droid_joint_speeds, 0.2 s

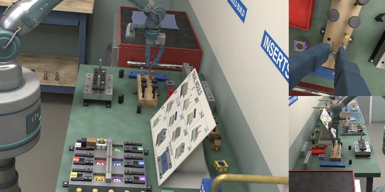R joints -36 45 79 0 55 -65, 559 385 156, 1 1 -100, -98 -20 -1, 14. Torso joints 276. Base. Camera 741 -1396 967, -9 87 -48, 98 16 11

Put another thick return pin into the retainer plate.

[-0.01, -0.56, 0.75, 0.00, -0.19, 0.01, 1.00, 0.000, 0.000, 0.000, 0.00]
